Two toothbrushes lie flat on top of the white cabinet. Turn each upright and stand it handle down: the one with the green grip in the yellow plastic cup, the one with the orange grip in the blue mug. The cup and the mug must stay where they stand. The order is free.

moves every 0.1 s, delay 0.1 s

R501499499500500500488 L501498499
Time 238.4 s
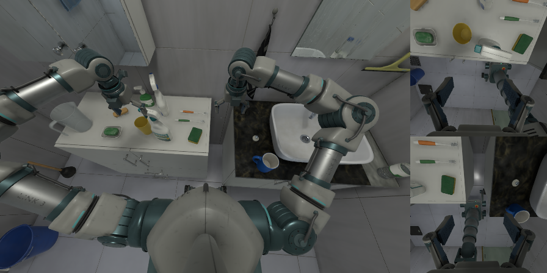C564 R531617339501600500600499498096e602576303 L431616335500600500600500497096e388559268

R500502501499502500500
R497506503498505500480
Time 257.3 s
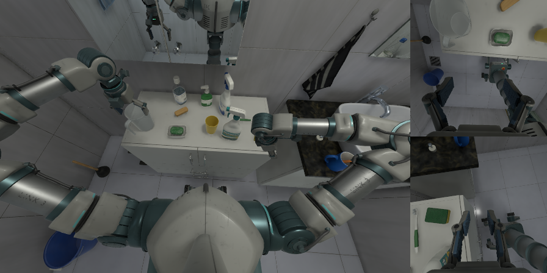C564 R583642303553584488481498402036e627571281 L433616336500600500600500497096e391558269

hold
hold
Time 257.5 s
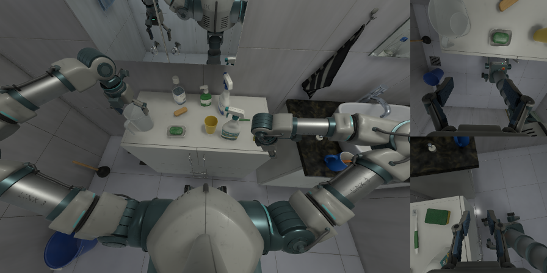C564 R581642303553584488481498402036e623571281 L432616336499600499600501497096e388558269

hold
R506501503500500500500 L498499499 B500500500
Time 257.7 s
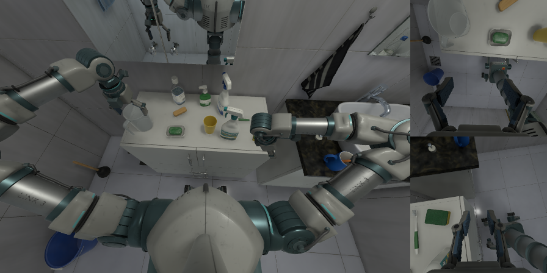C564 R580642303553584488481498402036e622571282 L431616336499600499600501497096e387558269

R516505509501500502500
R523509520502499507500
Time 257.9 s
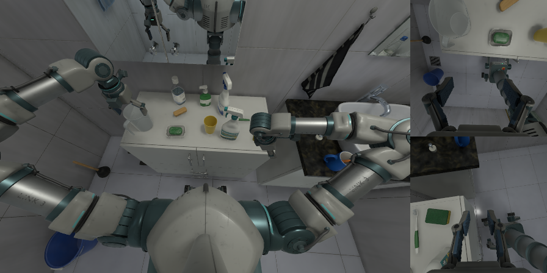C564 R582643304553584488481498402036e624572281 L431616336500600499600500497096e388559268

R525512531502498512500
R522513540503498516500e521523485
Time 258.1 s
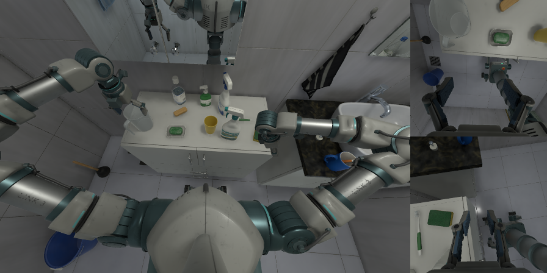C564 R586645308549587490482498402036e629576278 L431616336500600500600500497096e388559268

R517513545504497518500e515522491
R512513549504497518500e511527500
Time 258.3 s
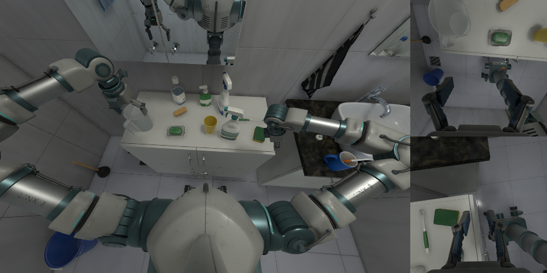C564 R591648317538592491483498401036e633581275 L431616336500600500600500497096e387559269

R508514552504497518500
R504515552504497518500
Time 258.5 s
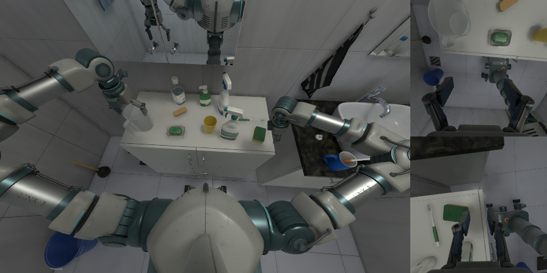C564 R593651328525597494486498401036e635587275 L431616336500600500600500497096e387559269

R501516552504498518500
R498518551504498518500
